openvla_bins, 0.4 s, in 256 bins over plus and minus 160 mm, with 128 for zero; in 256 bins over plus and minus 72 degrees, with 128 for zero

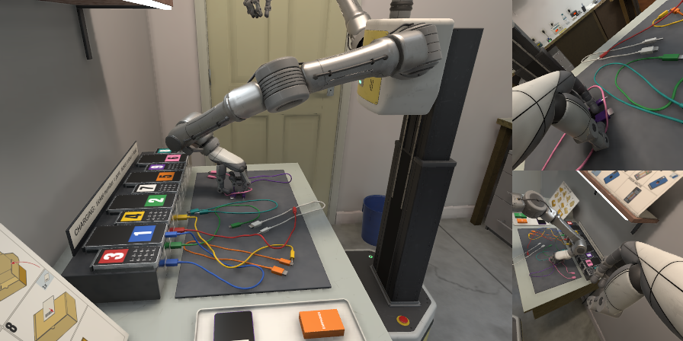R 23 -561 1158, 12 95 30, -71 29 -64, 23, tips 15 31 134, 25 70 135, 6 71 135, -11 71 131. L -68 71 993, 5 94 34, -99 0 13, 8, tips 17 -33 122, 18 -68 123, 7 -47 80, -11 -44 71. Base. Camera 487, 0 -91 -41

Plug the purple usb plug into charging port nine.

128 128 128 128 128 128 57 128 128 128 128 128 128 128 128 128 128 128 128 126 129 128 128 128 128 4 128 123 127 129 133 126 128 128 125 128 128 125 128 128 128
